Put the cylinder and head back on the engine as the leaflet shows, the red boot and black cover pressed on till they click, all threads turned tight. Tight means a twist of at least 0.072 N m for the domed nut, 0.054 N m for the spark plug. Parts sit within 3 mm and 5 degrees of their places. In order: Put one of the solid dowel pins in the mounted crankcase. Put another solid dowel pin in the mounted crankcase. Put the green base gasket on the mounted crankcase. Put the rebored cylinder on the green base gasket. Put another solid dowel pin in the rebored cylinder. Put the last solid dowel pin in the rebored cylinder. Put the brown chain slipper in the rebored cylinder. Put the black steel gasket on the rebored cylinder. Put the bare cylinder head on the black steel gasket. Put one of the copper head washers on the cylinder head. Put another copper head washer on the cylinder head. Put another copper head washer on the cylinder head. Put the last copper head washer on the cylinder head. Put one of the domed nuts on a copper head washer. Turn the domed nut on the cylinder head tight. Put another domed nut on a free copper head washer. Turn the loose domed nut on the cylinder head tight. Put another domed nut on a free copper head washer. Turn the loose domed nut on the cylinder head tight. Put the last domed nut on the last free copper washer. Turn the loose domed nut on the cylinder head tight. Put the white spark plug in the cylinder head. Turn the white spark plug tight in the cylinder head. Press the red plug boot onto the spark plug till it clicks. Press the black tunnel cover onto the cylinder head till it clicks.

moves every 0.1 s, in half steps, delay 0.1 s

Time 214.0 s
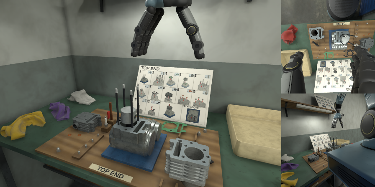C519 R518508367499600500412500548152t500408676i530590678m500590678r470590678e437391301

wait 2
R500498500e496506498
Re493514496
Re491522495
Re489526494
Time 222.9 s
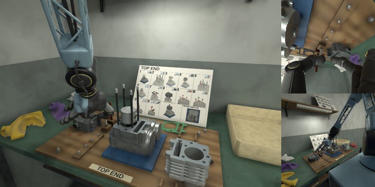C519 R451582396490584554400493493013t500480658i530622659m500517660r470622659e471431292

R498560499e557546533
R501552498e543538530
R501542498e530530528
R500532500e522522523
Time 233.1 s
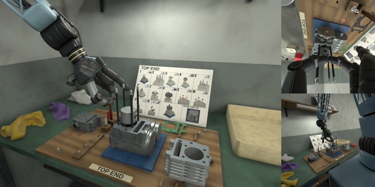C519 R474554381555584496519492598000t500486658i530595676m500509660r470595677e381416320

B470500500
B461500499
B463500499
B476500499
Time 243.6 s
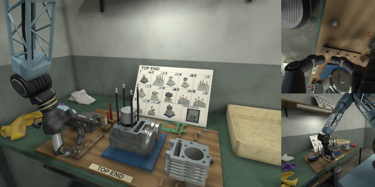C519 R440596369536593502513493599014t500480658i530625657m500517661r470625657e462440314

hold
hold
R500510500
R499520502
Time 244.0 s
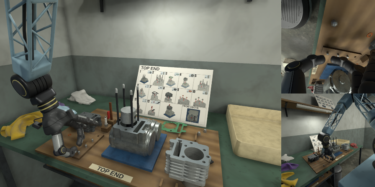C519 R440596369536593502513493599014t500480658i530625657m500517661r470625657e463441315

R499524502
R498518499
R499510497
hold
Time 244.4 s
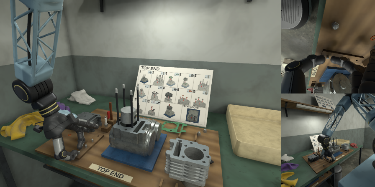C519 R440600369536593502513493599014t500480658i530625657m500517661r470625657e464444318

R500500500
Rt500502500m500498500
Rt500506500m500494500
hold
Rt500505500m500494500
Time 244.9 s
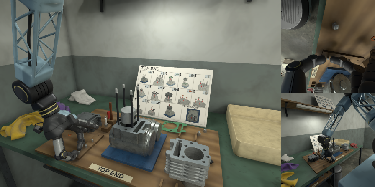C519 R440600369536593502513493599006t500484658i530625657m500513661r470625657e464444318

Rt500504499m500494499
Rt500504499
Rt500499499m500499499
Rt500502498i500497502m500495497r500497502
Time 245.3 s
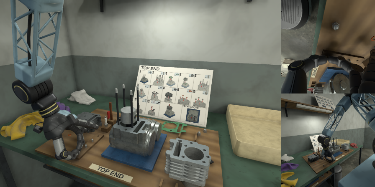C519 R440600369536593502513493599001t500486658i530625657m500510661r470625657e464444318

Ri500493506m500494496r500494505
Rt500504498i500493506m500493497r500493506
Rt500505497i500494505m500493496r500493505
R500498500i500492506m500492496r500492506
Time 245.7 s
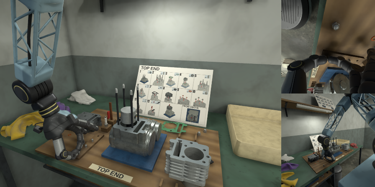C519 R440600369536593502513493599000t500485658i530618663m500509660r470618663e464444318

R500480500500498500500i500492506m500491495r500492506
R500458500500494500500t500506497i500492505r500493505e483468464
R501436498501480498500t500507496i500494504m500490494r500492505e472450439
R501428498500466500500i500495503m500489494e463440421
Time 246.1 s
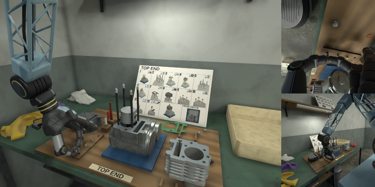C519 R440593369536593504507493600000t500486658i530608669m500509660r470608669e461438311

R506428497500460500500t500508495i500494504m500488493r500494503e459440412
R511434497500462500500i500494503m500487493r500494503e460446410
R515440497500462500500e454450413
R521444495500462500500t500509495i500496502m500486492r500495503e435446419
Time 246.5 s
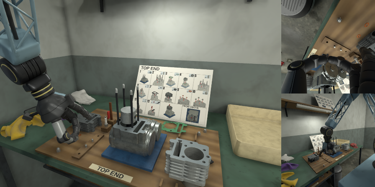C519 R442579369534593514479493598000t500485658i530602673m500509660r470601673e452426293

R533454493500464500500t500510494i500495502m500486491r500495503e425448429
R546466491500464500500e424458438
R555472491500464500500i500495502r500496502e433468447
R556472489500464500500e444474451
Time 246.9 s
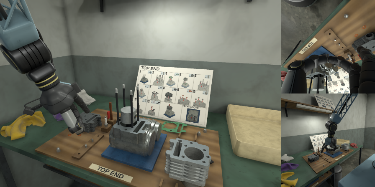C519 R450571368529593522455493589000t500486658i530597675m500509661r470597676e437417280

R558474490500464500500e464482458
R560478490500466500500e491494458
R562482491501466498500e515504456
R562482491499466497500e535512448
